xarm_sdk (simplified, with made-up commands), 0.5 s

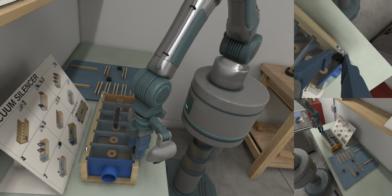R 358 430 127, 0 0 -100, -58 82 0, 29. Base. Camera 353 820 621, 2 -81 -58, -98 -12 14
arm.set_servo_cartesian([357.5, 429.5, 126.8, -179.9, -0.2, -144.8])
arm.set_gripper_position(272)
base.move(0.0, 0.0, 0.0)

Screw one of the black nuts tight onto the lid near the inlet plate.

arm.set_servo_cartesian([372.4, 428.4, 127.1, -180.1, 0.0, -212.2])
arm.set_gripper_position(184)
base.move(0.1, 0.0, 0.0)
